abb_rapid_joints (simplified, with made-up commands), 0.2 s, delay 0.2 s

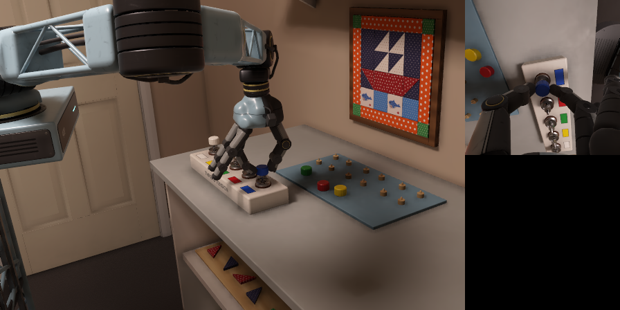R joints 55 82 81 122 -88 78 -115, 600 16 100, 0 0 -100, -100 -3 0, 24, tips 0 -25 176, 30 117 163, 0 22 177, -30 115 165. Torso joints 570. Base. Camera 351 -1066 541, 15 93 -35, 98 -19 -8
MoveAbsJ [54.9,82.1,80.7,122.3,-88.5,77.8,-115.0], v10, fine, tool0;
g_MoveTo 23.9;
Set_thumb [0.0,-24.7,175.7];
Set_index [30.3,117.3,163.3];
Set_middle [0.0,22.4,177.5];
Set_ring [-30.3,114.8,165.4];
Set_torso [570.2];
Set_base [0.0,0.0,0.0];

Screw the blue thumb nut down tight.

MoveAbsJ [54.9,82.1,80.7,122.4,-88.5,77.9,-77.9], v10, fine, tool0;
g_MoveTo 9.1;
Set_thumb [0.0,-15.4,173.1];
Set_index [30.3,104.3,172.0];
Set_middle [0.0,9.5,173.1];
Set_ring [-30.3,106.5,170.6];
Set_base [-0.1,0.0,0.0];
